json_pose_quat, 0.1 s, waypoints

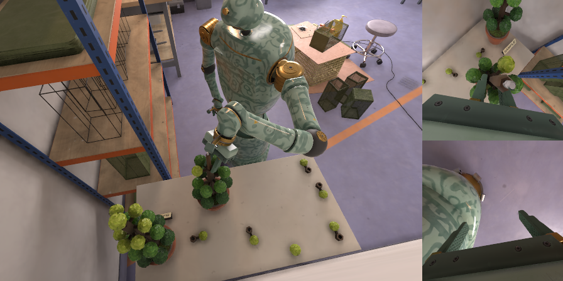R 27 -284 341, 0 1 -100, -1 -100 -1, 110. L 568 306 1052, 46 1 -89, 2 -100 0, 24. Base. Camera 760 583 1715, -33 -45 -83, -76 65 -5
{"right": {"position": [0.027, -0.284, 0.341], "rotation": [0.006, -1.000, 0.005, 0.000], "gripper": 0.110}, "left": {"position": [0.568, 0.306, 1.052], "rotation": [0.002, -0.971, -0.009, -0.239], "gripper": 0.024}, "base": [0.000, 0.000, 0.000]}

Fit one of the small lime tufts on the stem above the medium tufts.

{"right": {"rotation": [0.005, -1.000, 0.006, -0.001]}, "left": {"position": [0.568, 0.306, 1.050], "rotation": [-0.001, -0.970, -0.007, -0.241], "gripper": 0.016}}
